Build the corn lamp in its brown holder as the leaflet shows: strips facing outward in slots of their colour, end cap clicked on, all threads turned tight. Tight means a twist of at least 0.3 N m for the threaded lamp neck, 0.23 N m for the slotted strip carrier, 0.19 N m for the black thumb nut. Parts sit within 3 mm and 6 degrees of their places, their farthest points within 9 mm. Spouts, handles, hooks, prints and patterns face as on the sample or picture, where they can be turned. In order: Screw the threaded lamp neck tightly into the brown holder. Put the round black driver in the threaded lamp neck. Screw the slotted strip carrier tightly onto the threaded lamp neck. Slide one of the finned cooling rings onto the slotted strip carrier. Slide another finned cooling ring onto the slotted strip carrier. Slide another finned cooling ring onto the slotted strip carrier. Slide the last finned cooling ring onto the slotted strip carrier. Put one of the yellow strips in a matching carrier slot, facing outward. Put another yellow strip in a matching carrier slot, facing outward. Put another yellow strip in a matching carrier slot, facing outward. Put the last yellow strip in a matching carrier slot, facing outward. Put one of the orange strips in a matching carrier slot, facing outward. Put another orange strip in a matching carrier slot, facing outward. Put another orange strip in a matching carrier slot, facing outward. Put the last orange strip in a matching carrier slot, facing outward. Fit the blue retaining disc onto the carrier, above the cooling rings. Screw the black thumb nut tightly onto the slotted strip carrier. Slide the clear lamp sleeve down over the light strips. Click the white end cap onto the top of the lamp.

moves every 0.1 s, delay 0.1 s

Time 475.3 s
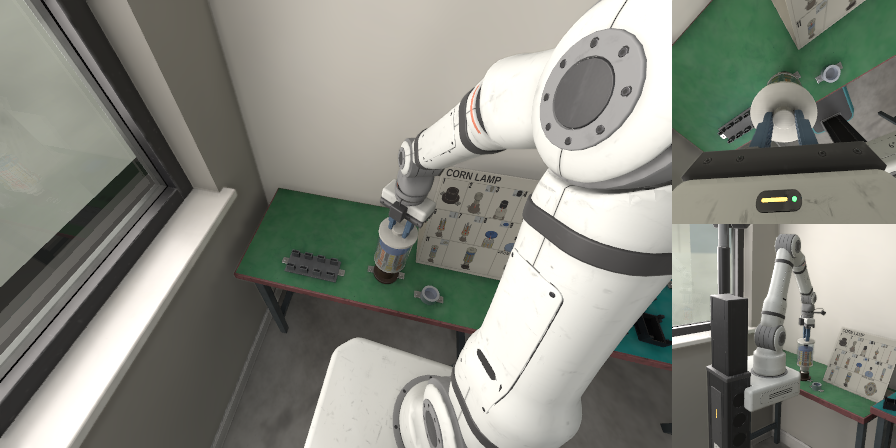C553 R542645354500600500574500432031e546521287

R500512500
R500510500
R500510500
R500514500
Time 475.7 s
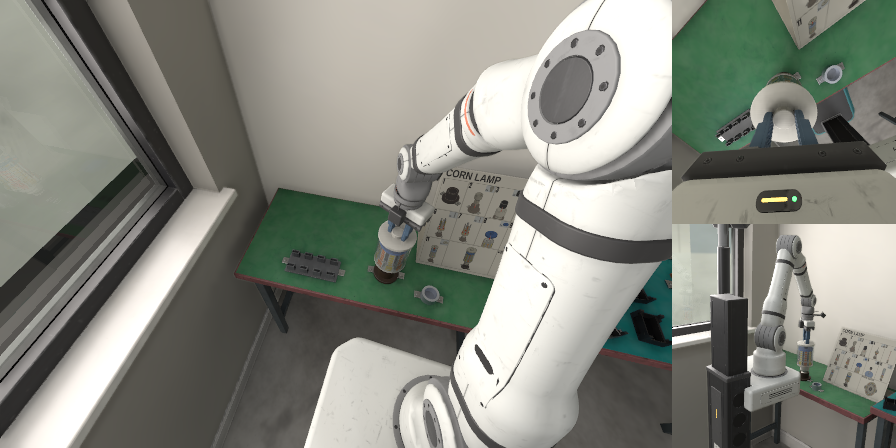C553 R542648354500600500574500432031e546522290

R500517500
R500520499
R500521499
hold
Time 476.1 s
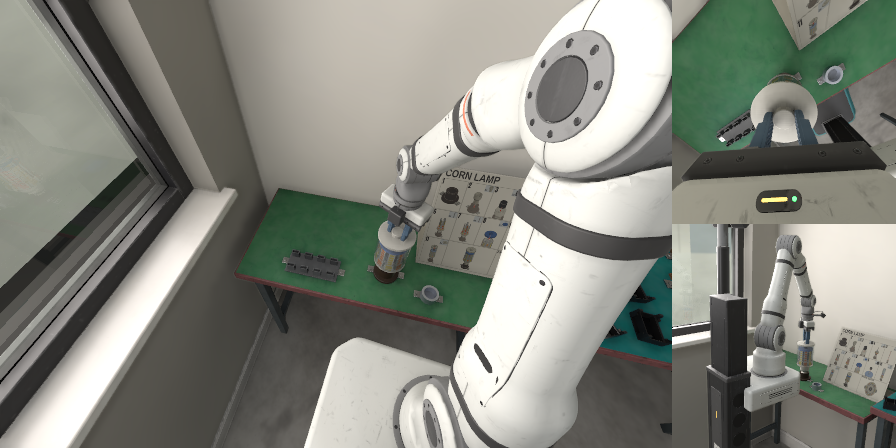C553 R542649355500600501574500432031e546522292

hold
hold
hold
hold
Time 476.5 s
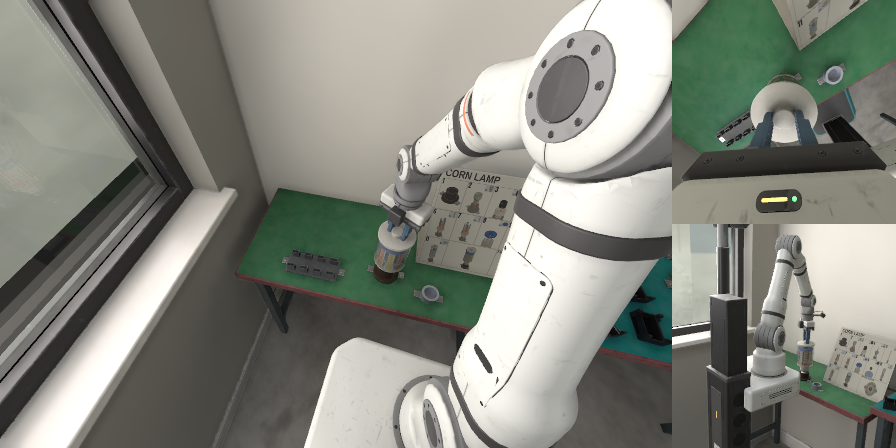C553 R542648355501600501574500432031e546522292

R500515499
R500509499
R500503499
R500499499
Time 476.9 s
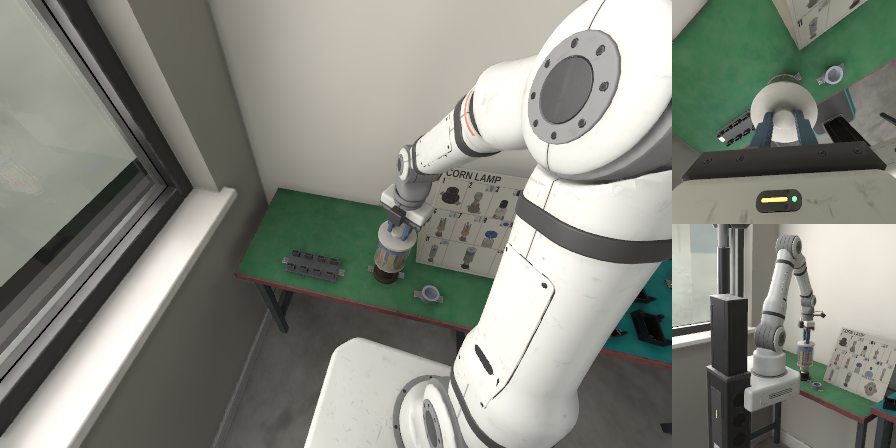C553 R542648354500600501574500432031e546522290

R500498499
R500497499
hold
hold
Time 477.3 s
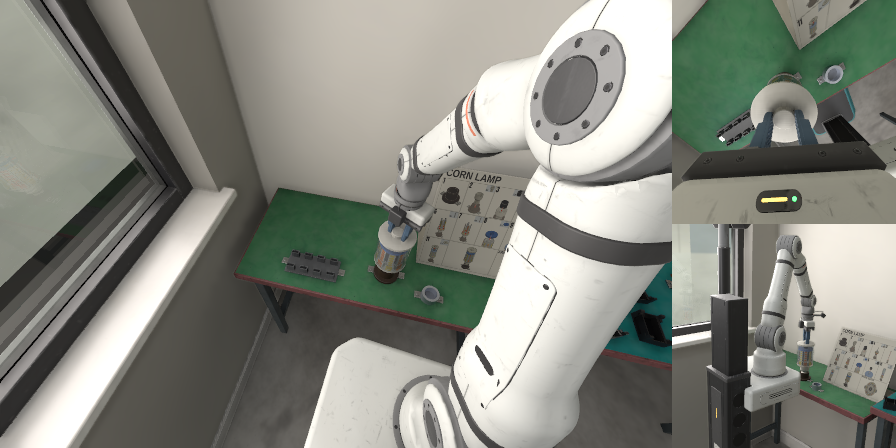C553 R542648353500600501574500432031e546522289

hold
hold
hold
hold
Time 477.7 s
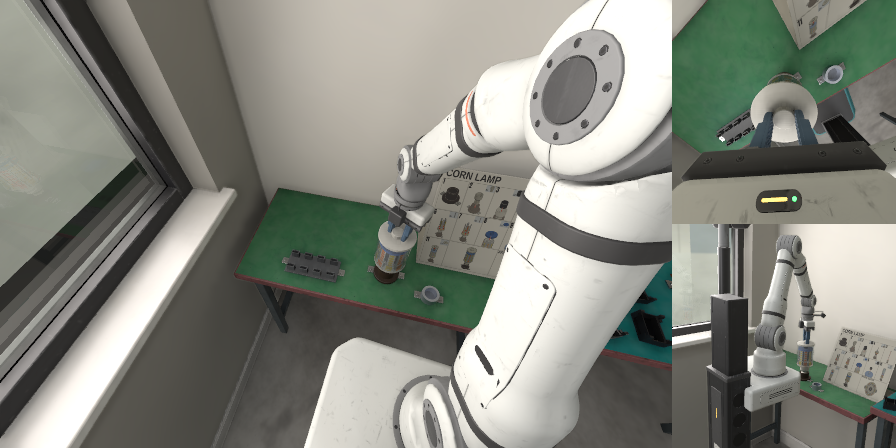C553 R542648353500600501574500432031e546522289

hold
hold
hold
hold
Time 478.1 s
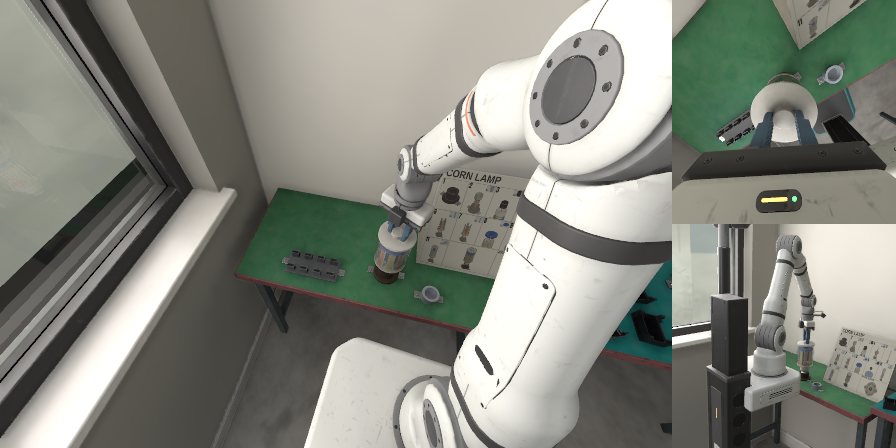C553 R542648353500600500574500432031e546522289

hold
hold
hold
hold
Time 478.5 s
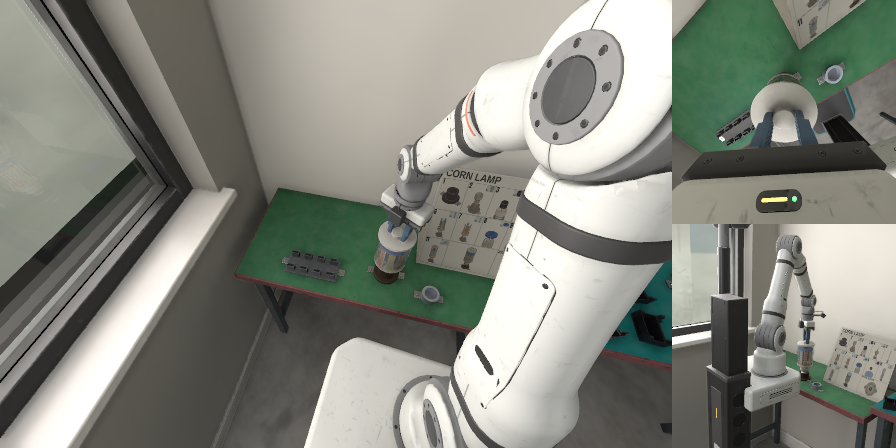C553 R542648354500600500574500432031e546522289

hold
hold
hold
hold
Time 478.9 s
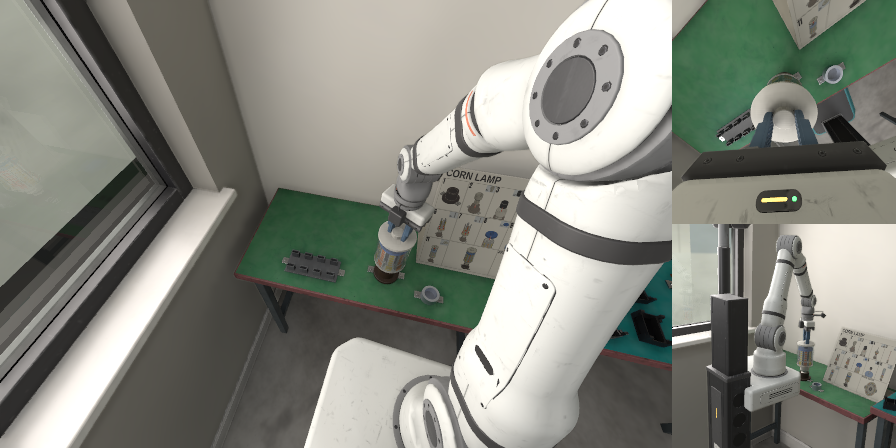C553 R542648354500600500574500432031e546522290

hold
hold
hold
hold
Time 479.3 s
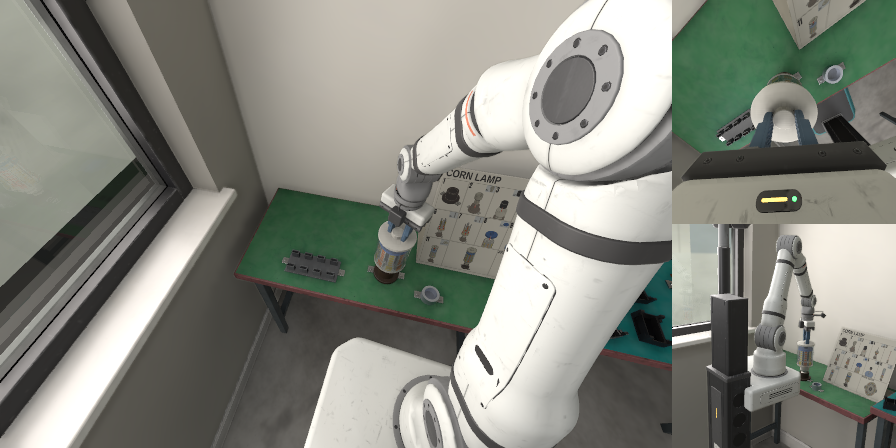C553 R542648354500600500574500432031e546522290

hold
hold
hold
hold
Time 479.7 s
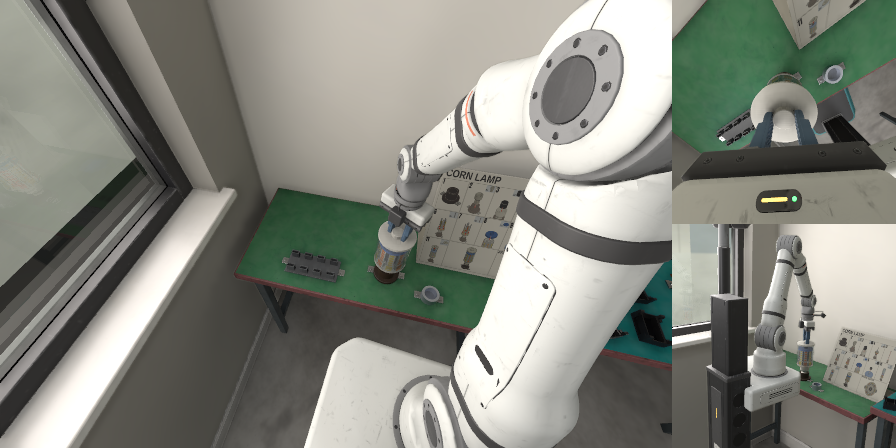C553 R542648354500600500574500432031e546522290

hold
R500497499500500500510
hold
hold
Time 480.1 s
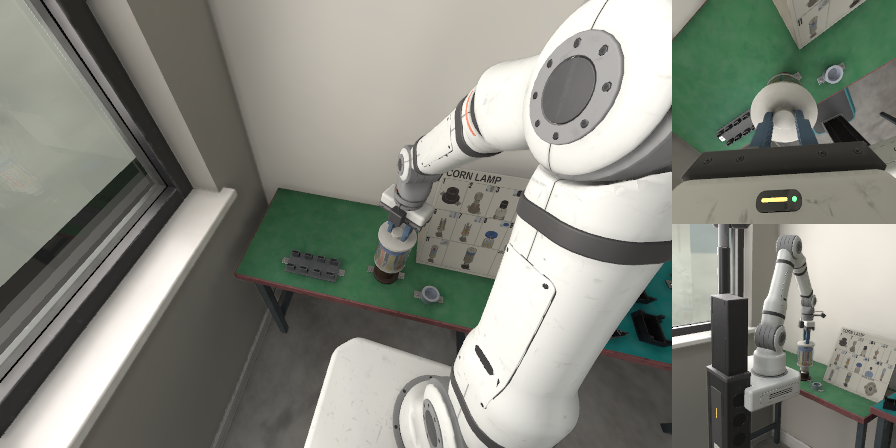C553 R542648353500600501574500432031e546522289

hold
hold
hold
hold
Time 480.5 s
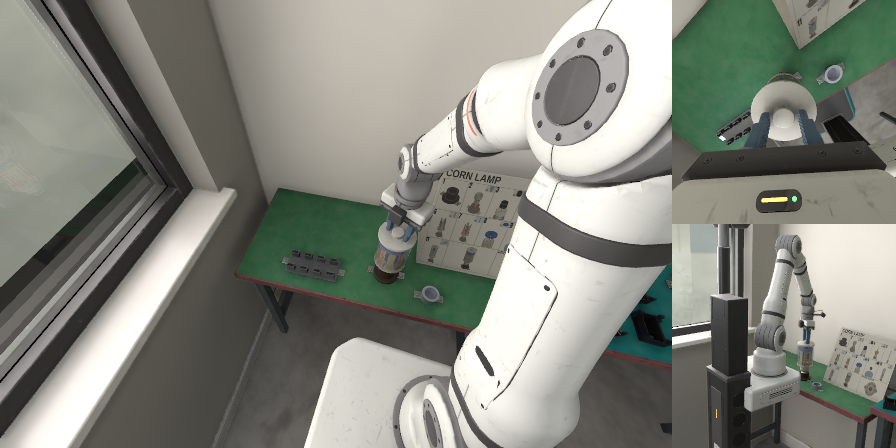C553 R542648354500600500574500432041e546522289

hold
R500491500
R500481500
R500471500
R500468500
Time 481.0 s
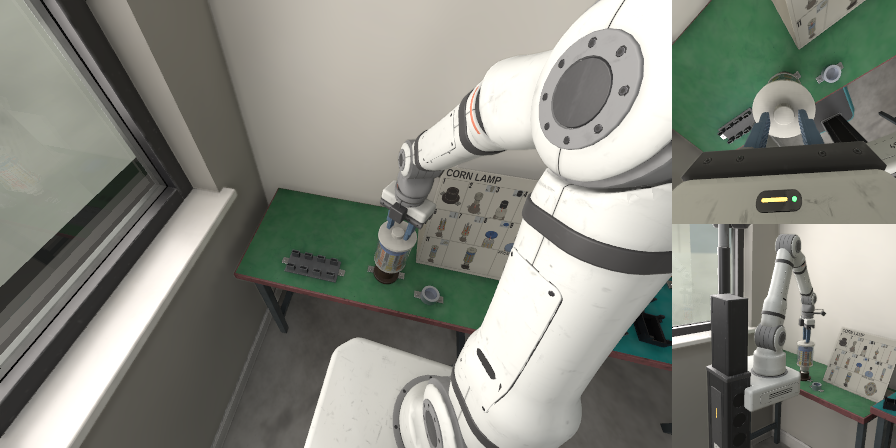C553 R542644354500600500574500432041e546521286

R500471500
R500479500
R500489500
hold
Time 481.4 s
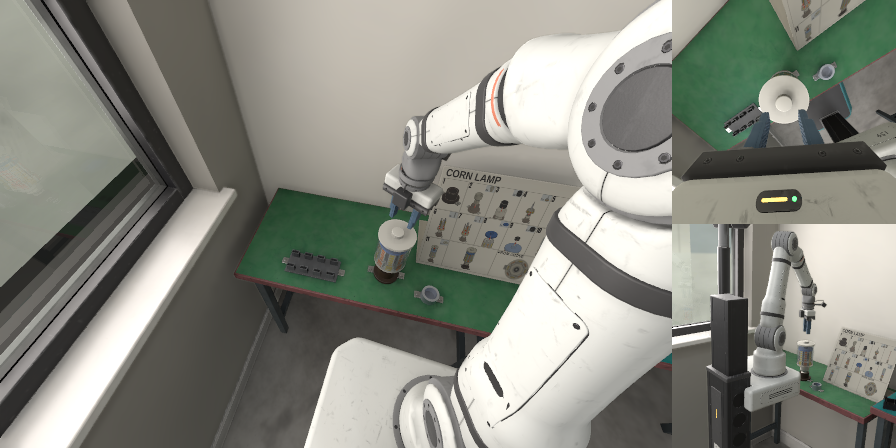C553 R542633354500600501574500432041e547518279

hold
hold
hold
hold
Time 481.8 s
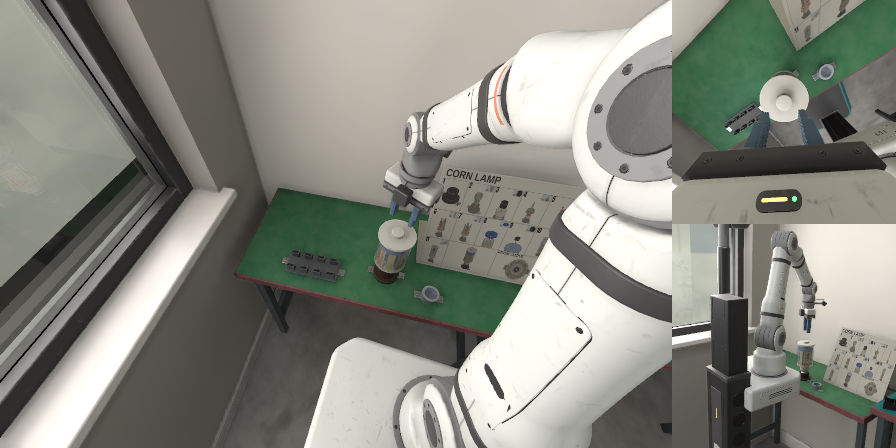C553 R542632354500600500574500432041e547518279

hold
hold
hold
hold
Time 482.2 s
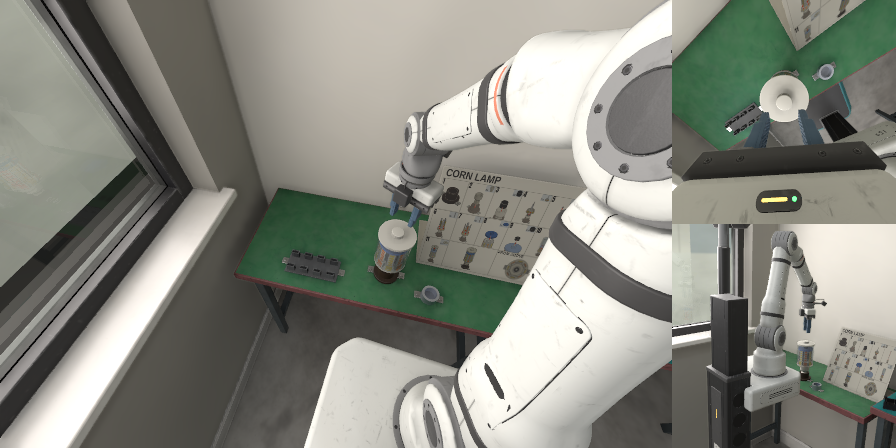C553 R542632354500600500574500432041e547518279

done
